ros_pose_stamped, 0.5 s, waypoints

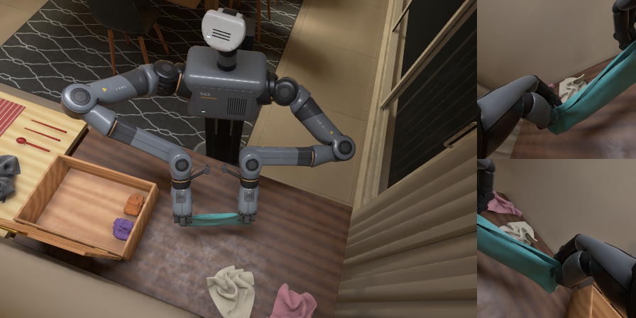R 542 -97 1013, 15 1 -99, 99 8 15, 2, tips 19 43 121, 25 61 125, 6 61 125, -13 53 121. L 521 99 1011, 14 1 -99, -99 -8 -14, 0, tips 17 -42 121, 25 -59 125, 6 -58 124, -13 -53 121. Base. Camera 836 21 2074, -45 4 -89, -5 100 8
right_pose: {position: {x: 0.5419, y: -0.0974, z: 1.0128}, orientation: {x: 0.676, y: 0.734, z: 0.053, w: 0.050}}
right_gripper: {position: 0.0017}
right_thumb: {thumb_x: 0.0193, thumb_y: 0.0427, thumb_z: 0.1207}
right_index: {index_x: 0.0248, index_y: 0.0612, index_z: 0.1253}
right_middle: {middle_x: 0.0056, middle_y: 0.0607, middle_z: 0.1248}
right_ring: {ring_x: -0.0131, ring_y: 0.0530, ring_z: 0.1213}
left_pose: {position: {x: 0.5208, y: 0.0990, z: 1.0113}, orientation: {x: -0.733, y: 0.677, z: -0.049, w: 0.049}}
left_gripper: {position: 0.0000}
left_thumb: {thumb_x: 0.0170, thumb_y: -0.0424, thumb_z: 0.1212}
left_index: {index_x: 0.0246, index_y: -0.0588, index_z: 0.1246}
left_middle: {middle_x: 0.0056, middle_y: -0.0578, middle_z: 0.1238}
left_ring: {ring_x: -0.0131, ring_y: -0.0532, ring_z: 0.1209}
base: {forward: 0.0000, left: 0.0000, turn_left: 0.000}

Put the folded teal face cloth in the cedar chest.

right_pose: {position: {x: 0.5566, y: -0.1063, z: 1.0392}, orientation: {x: 0.641, y: 0.764, z: 0.057, w: 0.046}}
right_gripper: {position: 0.0000}
right_thumb: {thumb_x: 0.0206, thumb_y: 0.0649, thumb_z: 0.1096}
right_index: {index_x: 0.0228, index_y: 0.0410, index_z: 0.1171}
right_middle: {middle_x: 0.0056, middle_y: 0.0507, middle_z: 0.1203}
right_ring: {ring_x: -0.0133, ring_y: 0.0538, ring_z: 0.1213}
left_pose: {position: {x: 0.5181, y: 0.0882, z: 1.0378}, orientation: {x: -0.762, y: 0.644, z: -0.044, w: 0.054}}
left_thumb: {thumb_x: 0.0208, thumb_y: -0.0664, thumb_z: 0.1090}
left_index: {index_x: 0.0226, index_y: -0.0402, index_z: 0.1167}
left_middle: {middle_x: 0.0056, middle_y: -0.0504, middle_z: 0.1206}
left_ring: {ring_x: -0.0133, ring_y: -0.0529, ring_z: 0.1208}
